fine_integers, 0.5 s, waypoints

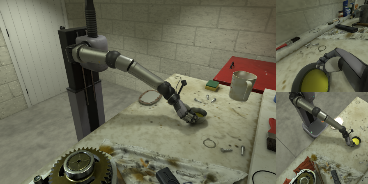R 792 -80 39, 74 44 -51, 42 -89 -16, 0, tips 12 35 105, 18 45 105, 3 45 105, -11 43 103. Camera 957 -776 526, -51 72 -47, 81 58 0
79221,-7969,3880,-24301,-4316,-13098,0,1242,3453,10473,1766,4511,10549,330,4508,10516,-1093,4258,10341

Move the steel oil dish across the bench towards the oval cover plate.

73859,-4053,6036,-22824,-7107,-12052,0,1743,6744,8428,1582,2651,9509,431,3613,10023,-942,3560,9982
